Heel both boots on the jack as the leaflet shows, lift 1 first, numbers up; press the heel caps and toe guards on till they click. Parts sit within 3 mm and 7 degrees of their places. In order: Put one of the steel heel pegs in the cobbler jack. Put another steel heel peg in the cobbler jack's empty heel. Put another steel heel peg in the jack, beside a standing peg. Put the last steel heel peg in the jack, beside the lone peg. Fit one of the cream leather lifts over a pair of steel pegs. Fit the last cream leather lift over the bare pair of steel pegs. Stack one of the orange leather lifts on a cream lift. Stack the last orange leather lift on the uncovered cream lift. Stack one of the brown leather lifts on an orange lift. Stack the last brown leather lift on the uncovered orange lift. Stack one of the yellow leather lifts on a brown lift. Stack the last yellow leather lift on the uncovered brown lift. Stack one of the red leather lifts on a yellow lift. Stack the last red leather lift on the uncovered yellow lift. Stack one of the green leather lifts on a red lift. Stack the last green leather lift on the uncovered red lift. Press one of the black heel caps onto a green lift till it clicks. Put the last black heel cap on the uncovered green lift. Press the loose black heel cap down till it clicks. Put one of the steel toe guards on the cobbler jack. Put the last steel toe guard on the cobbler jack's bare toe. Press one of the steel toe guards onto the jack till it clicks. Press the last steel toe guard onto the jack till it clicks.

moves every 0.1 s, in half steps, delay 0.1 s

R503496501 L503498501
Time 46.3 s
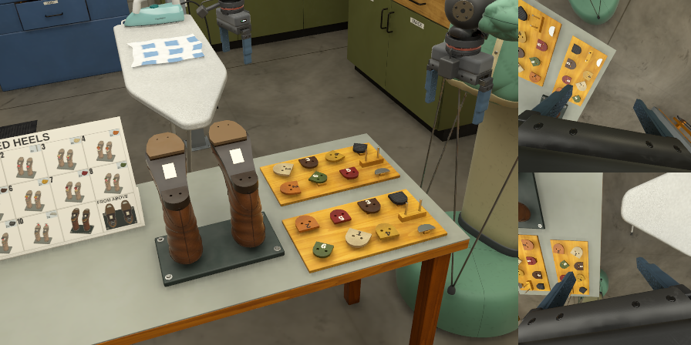C535 R479639599500600500446500584110e517600719 L595631487500600500554500416110e702593423

B502502501
B508508504
R503498497 B515515508
B522522511
B526526513
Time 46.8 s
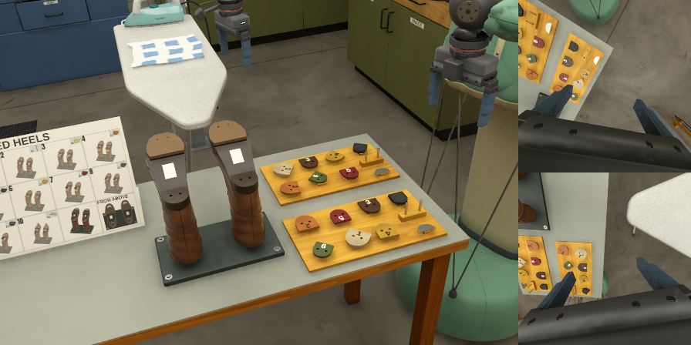C535 R478639591500600500445500584110e515600712 L595631481500600500555500416110e704593419

B530530515
B529529515
B525525513
B521521511
B514514507
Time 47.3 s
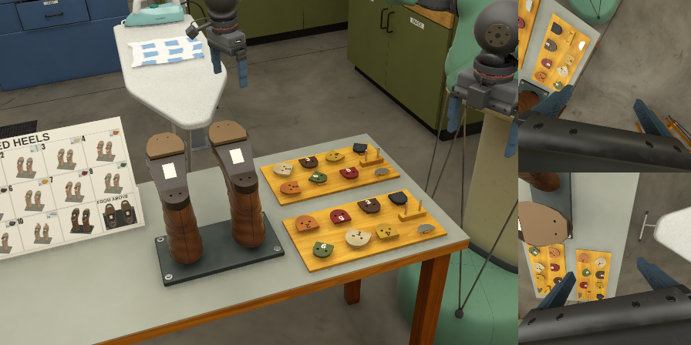C535 R476639560500600500441500581110e506600685 L598632456500600500559500419110e709593401

hold
hold
hold
hold
hold
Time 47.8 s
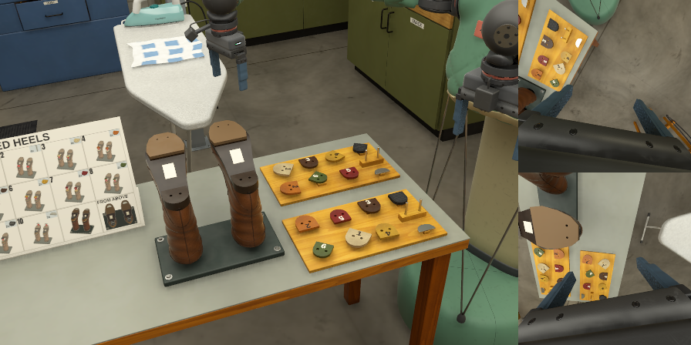C535 R476638556500600500440500580110e505600678 L599631453500600500560500420110e711592396

hold
hold
hold
hold
hold
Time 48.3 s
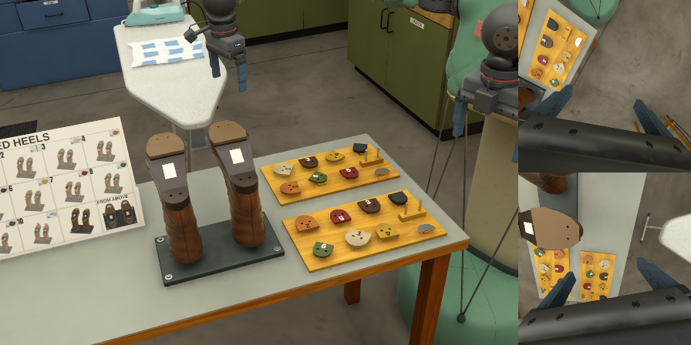C535 R475639555500600500440500580110e504600678 L599631452500600500560500420110e711593396

hold
hold
L502500499
Re496498489 Le491498499
R503498501e496494489 Le493494498
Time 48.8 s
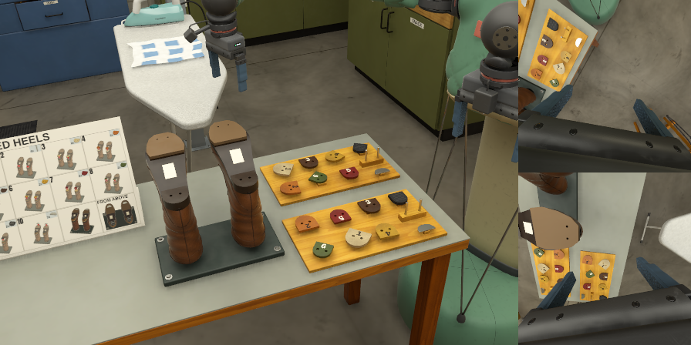C535 R475639556500600500440500580110e505600678 L599631452500600500560500420110e711593396

Re496490489 Le493492498
Re496490489 Le490492497
hold
Re496484489 Le493486498
Re496480489 Le493484498
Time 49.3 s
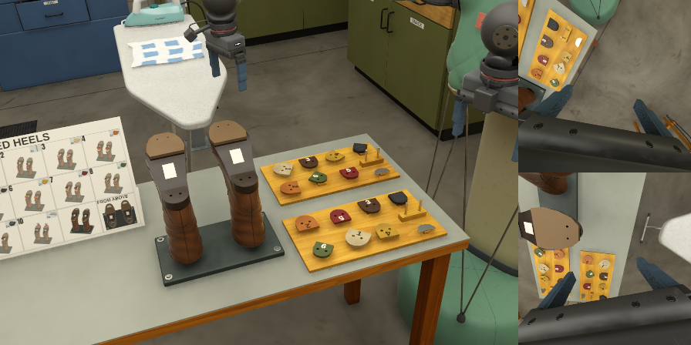C535 R475639556500600500440500580110e505597678 L599631452500600500560500420110e711590396

R502494499e496472489 L503496501e493476498
Re496478489 Le490480497
Re496478489 Le490480497
Re496474489 Le490476497
Re496472489 Le493476498
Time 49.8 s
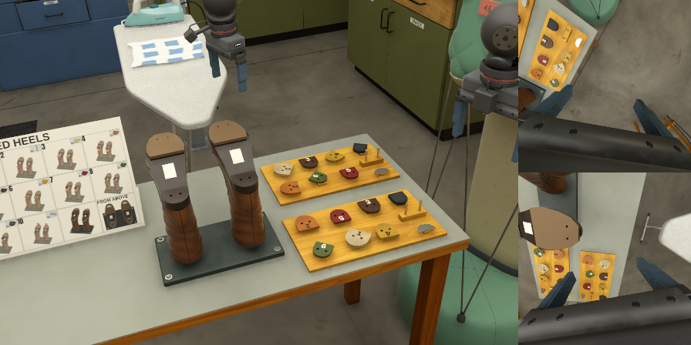C535 R475639556500600500440500580110e505591679 L599631453500600500560500420110e711584396

Re496474489 Le493478498
Re495474487 Le491476499
Re495476487 Le489476498
Re495474487 Le489476498
Re495472487 Le491476499
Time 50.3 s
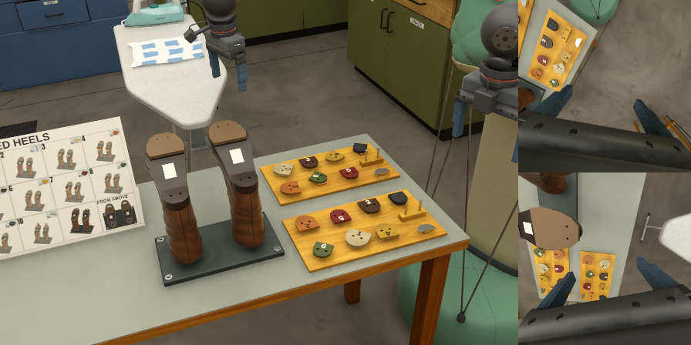C535 R475639556500600500440500580110e505583679 L599632452500600500560500420110e712577396

Re495474485 Le491478499
Re495478485 Le489480500
Re495480485 Le489482500
Re495480485 Le489482500
Re495480485 Le489482500
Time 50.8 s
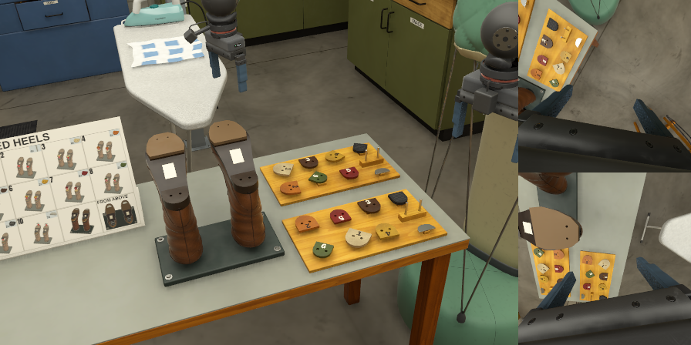C535 R475639556500600500440500580110e505576679 L599632452500600500560500420110e712571396

Re495480485 Le489482500
Re495482485 Le489482500
Re495482485 Le489484500
Re494482483 Le487482500
R503494501e496482482 L502496499e487482500
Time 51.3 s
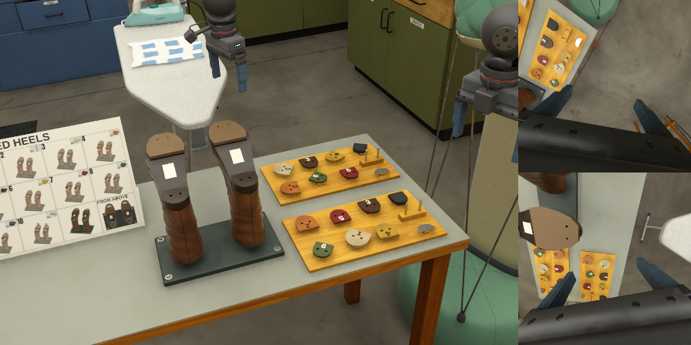C535 R475639556500600500440500580110e505570679 L599632452500600500560500420110e711565396

Re496480482 Le487480500
Re494480483 Le490484502
L505498502
Re494496483 Le489494500
Re495496485 L503496501e487494500
